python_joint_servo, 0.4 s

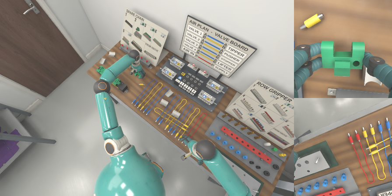R joints 126 39 -56 103 112 -108 8, 372 11 1088, 0 0 -100, 0 100 0, 126, tips 0 -75 146, 12 74 147, -12 74 147. L joints -30 111 36 66 -65 81 95, 396 663 920, 0 -1 -100, -41 91 -1, 49, tips 0 33 145, 12 -33 147, -12 -33 146. Torso joints 406. Base. Camera 203 96 1905, 14 34 -93, 86 -51 -6
right.servo_j([2.201, 0.684, -0.969, 1.795, 1.958, -1.890, 0.143])
right.gripper.move(0.126)
right.move_thumb(0.000, -0.075, 0.146)
right.move_index(0.012, 0.074, 0.147)
right.move_middle(-0.012, 0.074, 0.147)
left.servo_j([-0.516, 1.929, 0.632, 1.150, -1.141, 1.414, 1.658])
left.gripper.move(0.049)
left.move_thumb(0.000, 0.033, 0.145)
left.move_index(0.012, -0.033, 0.147)
left.move_middle(-0.012, -0.033, 0.146)
torso.move(0.406)
base.move(0.000, 0.000, 0.000)

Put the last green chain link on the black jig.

right.servo_j([2.205, 0.685, -0.968, 1.795, 1.960, -1.892, 0.144])
left.servo_j([-0.470, 1.640, 0.928, 1.372, -1.448, 1.657, 1.138])
left.gripper.move(0.035)
left.move_thumb(0.000, 0.003, 0.135)
left.move_index(0.012, -0.008, 0.140)
left.move_middle(-0.012, -0.010, 0.140)
torso.move(0.405)
